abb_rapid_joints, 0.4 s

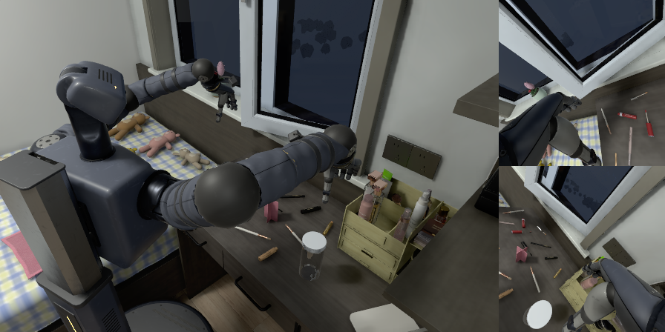R joints 35 142 -42 114 -39 44 161, 337 -509 331, 0 0 -100, 100 0 0, 96, tips 15 -12 123, 21 106 124, 4 106 125, -13 107 122, -28 104 102. L joints 96 10 -70 82 58 -98 65, 597 -24 319, 0 0 -100, -100 0 0, 96, tips 15 12 123, 21 -106 124, 4 -106 125, -13 -107 122, -28 -104 102. Torso joints 605. Base. Camera -374 -641 880, 72 39 -57, 47 -88 0
T_ROB_R: MoveAbsJ [35.2,142.1,-41.9,114.4,-38.8,43.9,160.9], vmax, fine, tool0;
T_ROB_R: g_MoveTo 96.0;
T_ROB_R: Set_thumb [14.9,-12.1,123.0];
T_ROB_R: Set_index [21.1,105.7,124.2];
T_ROB_R: Set_middle [3.9,106.3,125.3];
T_ROB_R: Set_ring [-12.6,106.7,121.6];
T_ROB_R: Set_little [-28.2,104.4,102.2];
T_ROB_L: MoveAbsJ [96.4,9.8,-70.0,82.3,57.9,-98.4,64.7], vmax, fine, tool0;
T_ROB_L: g_MoveTo 96.0;
T_ROB_L: Set_thumb [15.1,12.0,123.1];
T_ROB_L: Set_index [21.1,-105.7,124.2];
T_ROB_L: Set_middle [4.0,-106.2,125.3];
T_ROB_L: Set_ring [-12.5,-106.9,121.5];
T_ROB_L: Set_little [-28.1,-104.4,102.2];
Set_torso [604.9];
Set_base [0.0,0.0,0.0];

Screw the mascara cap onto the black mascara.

T_ROB_R: MoveAbsJ [34.9,142.1,-41.7,114.5,-38.9,43.7,161.1], vmax, fine, tool0;
T_ROB_R: Set_thumb [14.9,-12.0,123.1];
T_ROB_R: Set_index [21.1,105.6,124.3];
T_ROB_L: MoveAbsJ [96.3,10.0,-69.9,82.5,57.9,-98.3,64.8], vmax, fine, tool0;
Set_base [0.1,0.0,-7.8];
